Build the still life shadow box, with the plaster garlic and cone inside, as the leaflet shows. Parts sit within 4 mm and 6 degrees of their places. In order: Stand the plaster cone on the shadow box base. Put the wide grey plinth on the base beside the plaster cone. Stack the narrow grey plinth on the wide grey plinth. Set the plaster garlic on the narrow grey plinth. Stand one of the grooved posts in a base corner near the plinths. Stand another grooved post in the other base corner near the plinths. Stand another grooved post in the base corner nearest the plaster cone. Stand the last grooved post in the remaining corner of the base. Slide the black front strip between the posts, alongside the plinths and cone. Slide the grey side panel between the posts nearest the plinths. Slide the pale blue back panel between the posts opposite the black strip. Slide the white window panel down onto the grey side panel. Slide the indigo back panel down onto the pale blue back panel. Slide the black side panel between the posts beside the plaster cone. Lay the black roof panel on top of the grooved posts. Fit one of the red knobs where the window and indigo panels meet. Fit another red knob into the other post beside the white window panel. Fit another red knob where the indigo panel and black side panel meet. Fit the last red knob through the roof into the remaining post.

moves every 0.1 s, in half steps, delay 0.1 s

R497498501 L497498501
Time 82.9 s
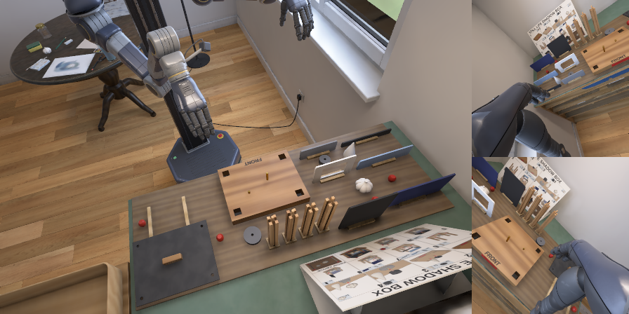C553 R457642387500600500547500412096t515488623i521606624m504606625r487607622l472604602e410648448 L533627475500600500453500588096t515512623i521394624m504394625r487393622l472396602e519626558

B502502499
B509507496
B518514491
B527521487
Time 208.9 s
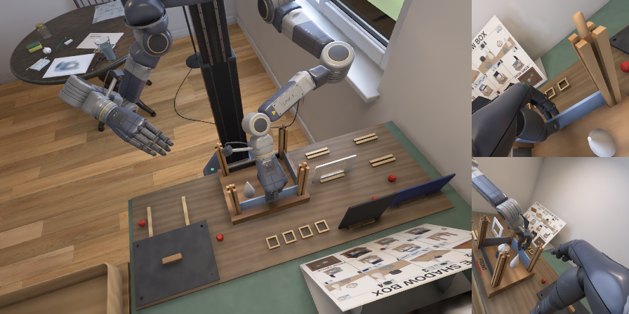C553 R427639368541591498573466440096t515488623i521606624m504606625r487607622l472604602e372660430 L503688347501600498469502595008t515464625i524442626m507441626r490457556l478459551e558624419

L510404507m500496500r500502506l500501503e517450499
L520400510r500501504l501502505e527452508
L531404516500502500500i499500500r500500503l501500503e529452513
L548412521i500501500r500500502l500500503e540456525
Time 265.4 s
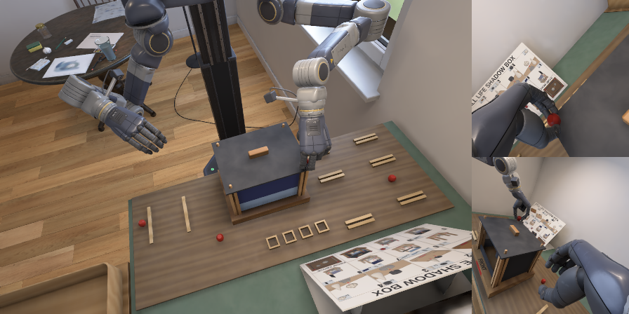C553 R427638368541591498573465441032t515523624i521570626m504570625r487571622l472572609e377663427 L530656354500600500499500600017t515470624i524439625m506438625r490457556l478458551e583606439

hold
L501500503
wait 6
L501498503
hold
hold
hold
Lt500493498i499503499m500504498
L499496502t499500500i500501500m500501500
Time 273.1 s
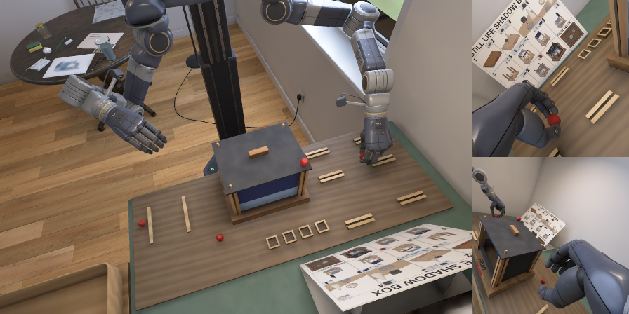C553 R427638368541591498573465441032t515523624i521570626m504570625r487571622l472572609e377663427 L581683375500600500499500600016t515470624i524439625m506438626r490458557l478459551e593627478

L412444527e505480497
L412442527e505480491
L412442525e505472478
L412444527500500500500e504474474
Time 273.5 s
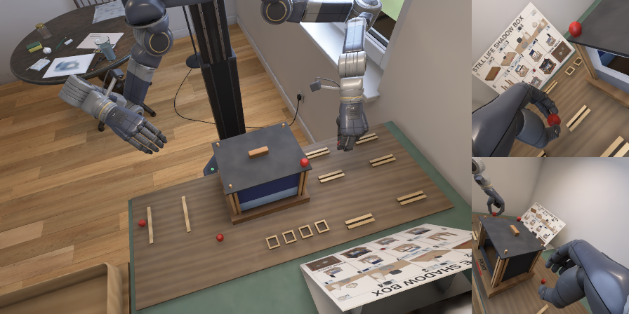C553 R427638368541591498573465441032t515523624i521570626m504570625r487571622l472572609e377663427 L562671381500600500499500600016t515470624i524440625m506438626r490458556l478459551e594622479

L412444527e503472465
L412444527e500468454
L412444527e495466442
L412446527e493466437
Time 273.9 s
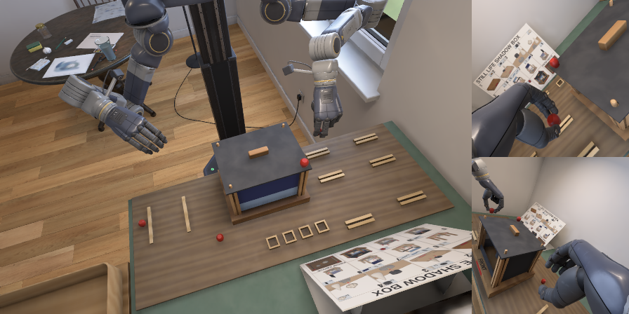C553 R427638368541591498573465441032t515523624i521570626m504570625r487571622l472572609e377663427 L542658386501600500499500600016t515470624i524440625m506438626r490458556l478459551e595615471

L412456527e485464428
L417468524
L440498519
L467524513
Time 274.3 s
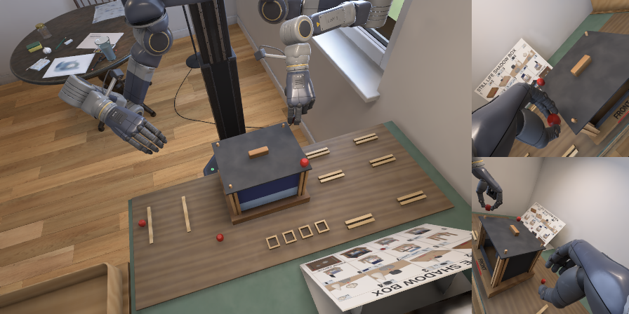C553 R427638368541591497573465441032t515523624i521570626m504570625r487571622l472572609e377663428 L523649391500600500499500600016t515470624i524440625m506438626r490458556l478459551e592608456

L487522507
hold
hold
L499498502
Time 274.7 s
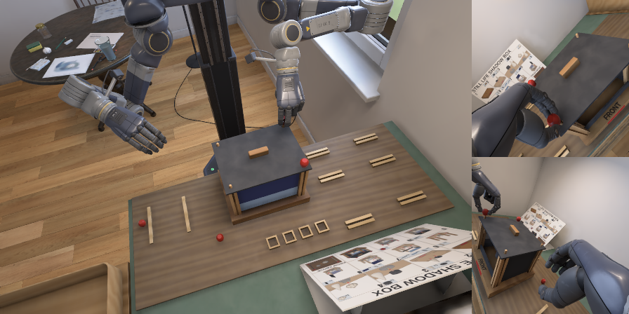C553 R427638368541591498573465441032t515523624i521570626m504570625r487571622l472572609e377663428 L519652393500600500499500600016t515470624i524440625m506438626r490458556l478459551e590609452

hold
L500502500
L502504501
L502506501
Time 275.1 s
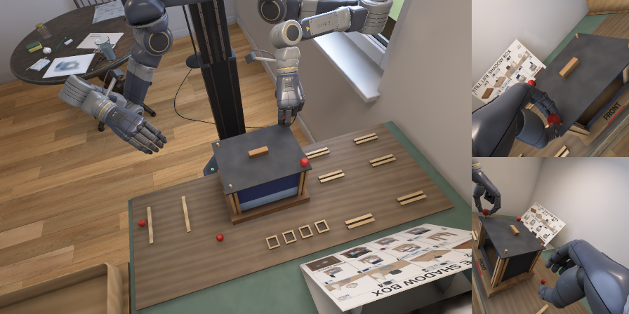C553 R427638368541591498573465441032t515523624i521570626m504570625r487571622l472572609e377663428 L519652393500600500499500600016t515470624i524440625m506438626r490458556l478459551e590609452

L501508503
L501508503
L499508502
L499508502
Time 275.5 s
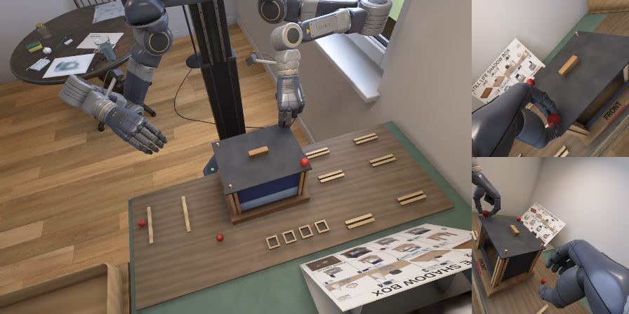C553 R427638368541591498573465441032t515523624i521570626m504570625r487571622l472572609e377663428 L519654392500600500499500600016t515470624i524440625m506438626r490458556l478459551e590611453

L499508502
L501508503
L501508503
hold
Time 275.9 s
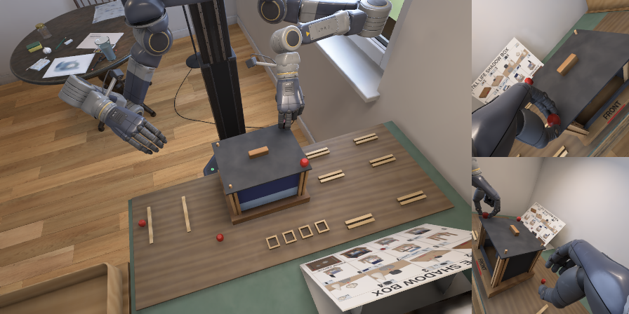C553 R427638368541591498573465441032t515523624i521570626m504570625r487571622l472572609e377663428 L519656392500600500499500600016t515470624i524440625m506438626r490458556l478459551e590612453

hold
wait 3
L501500504
hold
hold
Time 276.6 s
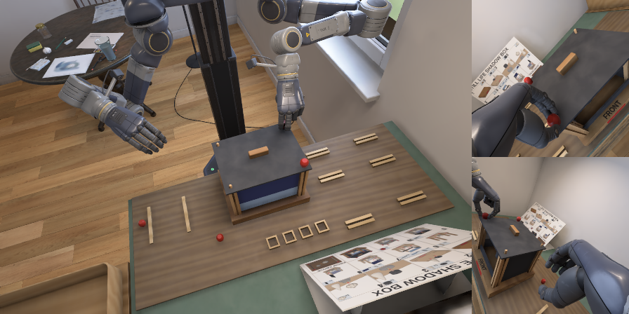C553 R427638368541591498573465441032t515523624i521570626m504570625r487571622l472572609e377663428 L519657392500600500499500600016t515470624i524440625m506438626r490458556l478459551e590612453

hold
Rt500499500i500502500
Rt499492502i500510502m500506501r500495498l501499500
Rt499479502i501519502m501518502r501481486l503486496
Rt500470500i502529500m502529501r502470466l507470480
Rt501473497i502526497m502529499r502477455l506468462
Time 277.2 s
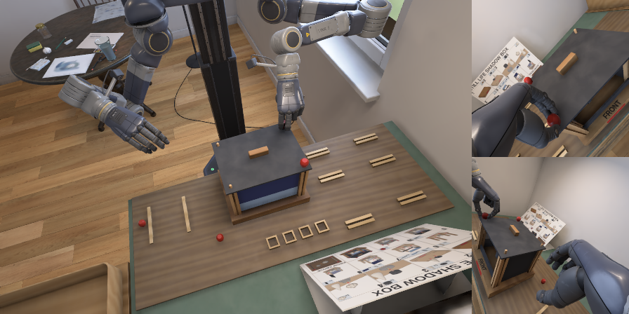C553 R427638368541591498573465441058t514510626i522584628m504581627r488558613l474564607e377663428 L519657393500600500499500600016t515470624i524440625m506438626r490458556l478459551e590612453

Ri502516497m502520498r502488463l505483459
Rm501509498r501498478l501495473
hold
Rr500501496
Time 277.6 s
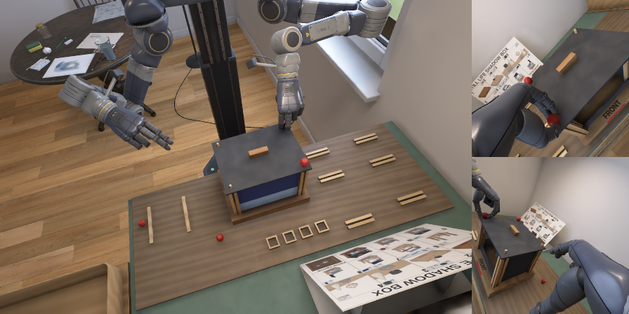C553 R427638368541591498573465441096t516489623i524606624m506606625r490540569l479539564e377663428 L519657393500600500499500600016t515470624i524440625m506438626r490458556l478459551e590612453

R509508492501500504500t499513501i500492501m500492500r500501498l500501496 Lt500493498i499503499m500505498
R522526476499498508500t499517501i500488501m500488500 Lt501500500i500501500m500501500
R534546458499496510500t500515501i500487500m500488500r500500499 L501498503t500501500i500498500m500498500
R542564446500496513500t500512500i500489500m500488500 Lt500502500i500497500m500497500
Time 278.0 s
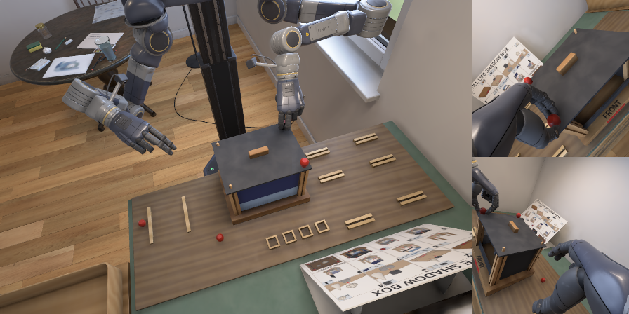C553 R430643364538593498575468441079t515502624i524595626m506597625r490541566l479539560e378662426 L519657393500600500499500600018t515471624i524439625m506438626r490458556l478459551e590612453

R548574442500496515500t500514500i500489500m500488500 L501482503t500503500i500496500m500496500e501484498
R548578440499496516500t500514500i500488500m500488500 L501454503499502502500t500508500i500490500m500490500r500501502l500501501e505470504
R547578439499496516500t500506500i500489500m500488500 L514428509494508506500t500508500i500490500r500503503l500502505
R546576441497496516500t500503500i500490500m500489500 L537416516488516513500t500505500r500502506
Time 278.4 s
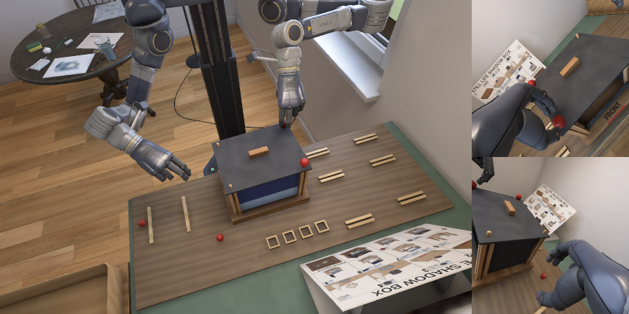C553 R439659350527596500580478444050t515517624i524581625m506583625r490540566l479539560e382663421 L520650393499600499500501600030t515476624i524432625m506430626r490458557l478459551e591609453

R550578442497496516500t500502500i500495500m500495500 L566430525484520516500r500501504
R550578442497496516500i500497500m500496500e520486458 L590454533482522517500r500500503
R548578440497496516500t500499500m500499500 L604476537482522517500r500500502l501500502
R547576439497496516500t500506499i500495499m500496499r500500499l500500499 L608490536482522517500r500500502
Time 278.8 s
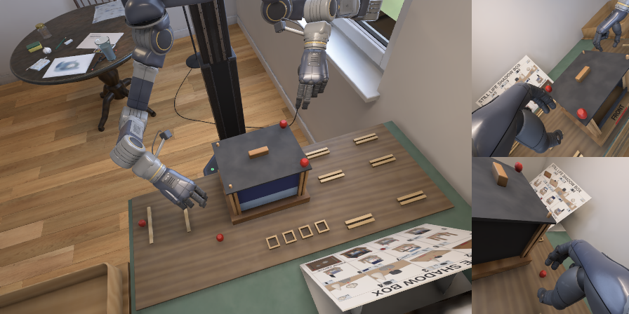C553 R449677337515599501584487447041t515519624i524574626m506575625r490540566l479539560e387661413 L535637398487598488514514598038t515480624i524427625m506426626r490460562l478461556e595616480

R547578439499496516500t500502500i500499500m500499500r500500501l501500500 L607500534482522517500r500500502
R544576441497496516500t500507499i500497499m500497499r500500499l500500499 L603504533483522515500r500500502l500500502e452576566
R537568451498496512500t500499500i500502500m500501500r500500501l500500501 L587508530486520512500r500500502e463552537
R524556465498498508500 L566512525489516509500r500500502l500500502e476538516
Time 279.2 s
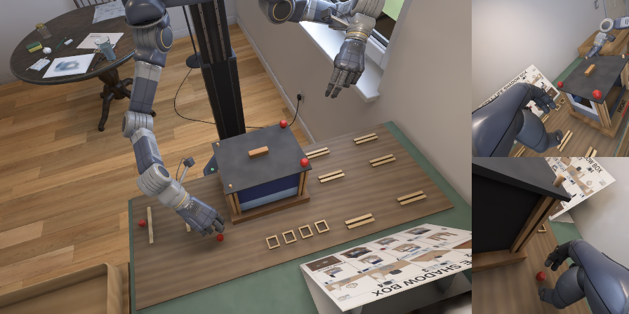C553 R459694324503600501587498450034t515523624i524571625m506572625r490540566l479539559e395657402 L558637404471593478526529592038t515480624i524427625m506426626r490460564l479461558e586636504

R512536483496500505500m500502501 L541510517492512506500e486522504
R502514494
L499500504
R497500501500500500500
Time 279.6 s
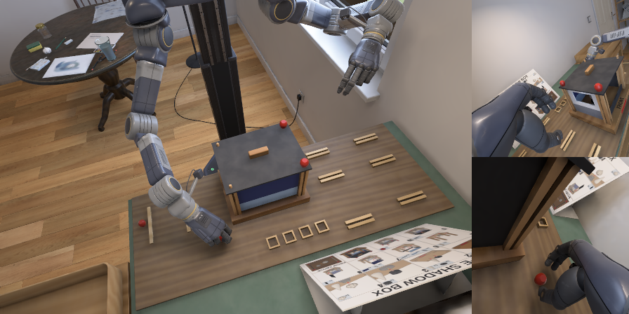C553 R462701320500600500587500451038t515521624i524573625m506574625r490540566l478539560e400655398 L565638407466591476531535588038t515480624i524427625m506426626r490460566l478461560e581642506

R497498501
hold
hold
L497498501
hold
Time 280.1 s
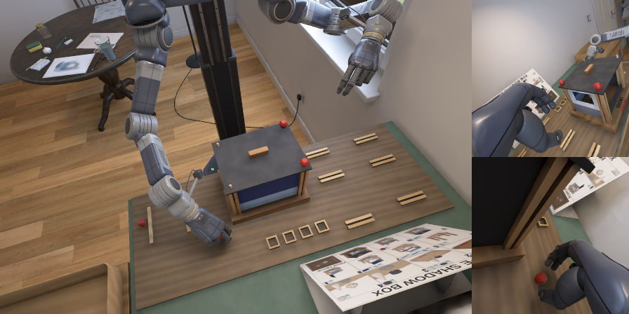C553 R462701320500600500587500451038t515521624i524573625m506574625r490540566l478539560e400655398 L565639407466591476531535588038t515480624i524427625m506426626r490460566l478461560e582642506

hold
R500516500 L497498501
R500532500
R498534499501500498500
R498526499
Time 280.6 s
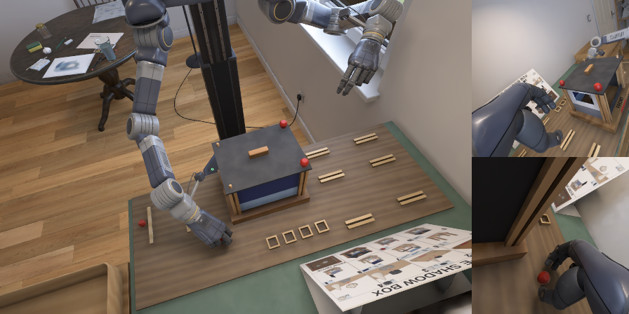C553 R462705320500600500587500451038t515521624i524573625m506574625r490540566l478539560e401656398 L565638407466591476531535588038t515480624i524427625m506426626r490460566l478461560e582641506

R499514502
R499504502
hold
hold
hold
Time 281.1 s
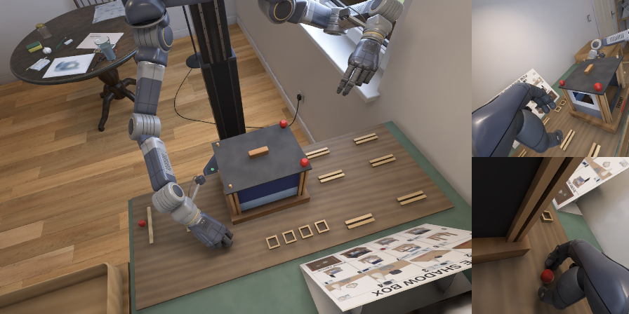C553 R462708320500600500587500451038t515521624i524573625m506574625r490540566l478539560e402656399 L565638407466591476531535588038t515480624i524427625m506426626r490460566l478461560e582641506

hold
R497498501
hold
R497498501
R497498501
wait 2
Rt500508501i500493501m500491500
Rt500511501i500489501m500488500
Rt500512500i500488500m500488500
Rt500503499i500497499m500498499l500500499
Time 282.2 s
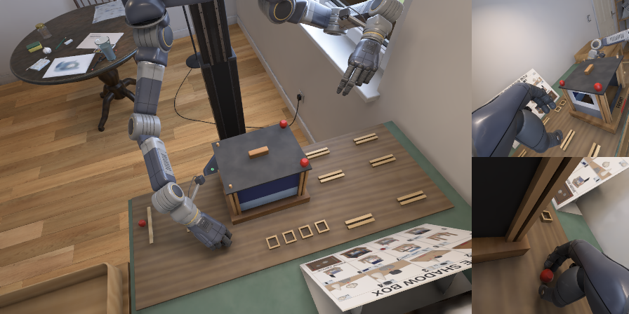C553 R461708320500600500587500451026t515526625i524568626m506567626r490540566l478539560e402656399 L565638407466591476531535588038t515480624i524427625m506426626r490460566l478461560e582641506

Rt501508497i499496498m500497498r500500498
Rt502514496i499494498m500494497r500500497l501500497
Rt502516495i499492498m499492497
Rr500500497l501501497
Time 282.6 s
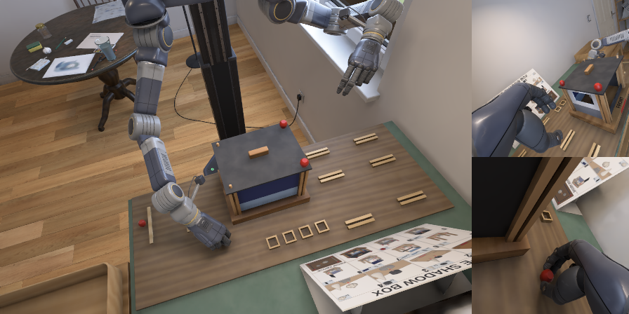C553 R461708320500600500587500451018t515531624i524564625m507563625r490540565l478539559e402656399 L565638407466591476531535588038t515480624i524427625m506426626r490460566l478461560e582641506

R499496502t501514496r500500497l501500497
R499492502i498491497m500495498
R497478501r500500497l500500498
R497456501500504500500
